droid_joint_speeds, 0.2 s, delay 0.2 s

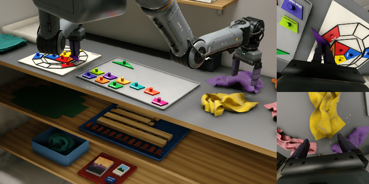R joints 32 -1 -1 64 3 -96 7, 607 -236 124, 0 0 -100, 15 99 0, 94. L joints -4 1 40 101 21 -99 -30, 300 520 74, 0 0 -100, -51 86 0, 13. Torso joints 557. Base. Camera -629 -980 768, 59 66 -46, 75 -66 2

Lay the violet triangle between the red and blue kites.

[0.00, 0.00, 0.00, 0.00, 0.00, 0.00, 0.00, 0.00, 0.02, 0.09, 0.19, -0.11, 0.23, 0.02, 0.32, 1.00, 0.000, 0.000, 0.000, 0.00]
